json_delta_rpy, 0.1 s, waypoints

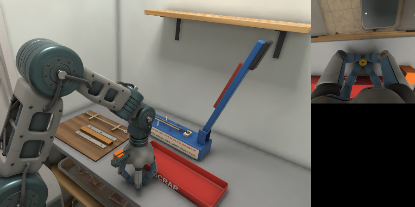R 357 -219 18, 0 0 -100, 75 66 0, 23, tips 0 -22 156, 21 0 157, 0 21 156, -21 0 156. Base. Camera -69 -572 587, 74 51 -44, 60 -80 6

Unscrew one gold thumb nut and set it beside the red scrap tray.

{"arm": {"rotation": {"roll": 0.3, "pitch": -0.3, "yaw": 0.0}, "grip": 0.18, "thumb": {"thumb_x": 0.0, "thumb_y": -1.6, "thumb_z": 0.5}, "index": {"index_x": 2.0, "index_y": 0.0, "index_z": 0.5}, "middle": {"middle_x": 0.0, "middle_y": 2.9, "middle_z": 0.5}, "ring": {"ring_x": -3.4, "ring_y": 0.0, "ring_z": 1.0}}, "base": {"forward": -0.2, "left": 0.0, "turn_left": 0.0}}
